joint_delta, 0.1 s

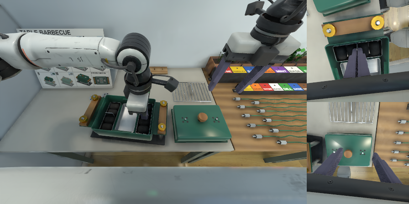R joints 117 56 -101 114 -72 94 63, 400 -250 1013, 1 0 -100, -11 -99 0, 84. L joints 92 22 -90 115 -88 90 -3, 346 35 911, 0 -1 -100, -99 11 0, 2. Torso joints 335. Base. Head 0 55. Camera 142 0 1294, 57 0 -82, 0 -100 0

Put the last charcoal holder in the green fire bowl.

L487501488501481489500498 B500500500
